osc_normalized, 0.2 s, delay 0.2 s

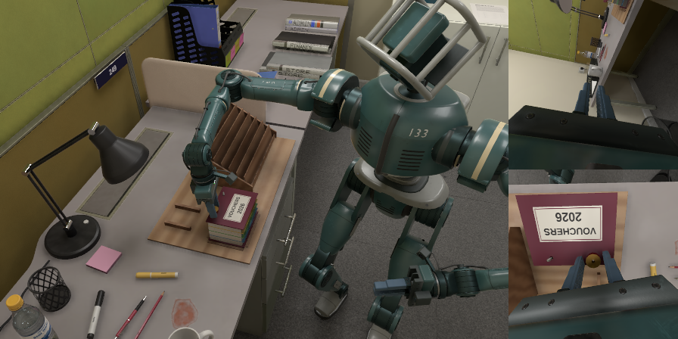R 420 -376 119, -6 13 -99, 83 55 3, 35. L 377 138 130, 64 -77 -8, -5 7 -100, 13. Base. Camera 1007 264 1047, -58 -47 -67, -62 78 -2

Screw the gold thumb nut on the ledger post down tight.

[0.002, 0.001, 0.000, -0.048, -0.031, 0.196, 0.97, 0.000, 0.000, 0.000, 0.000, 0.000, 0.000, 0.76, 0.000, 0.000, 0.000]
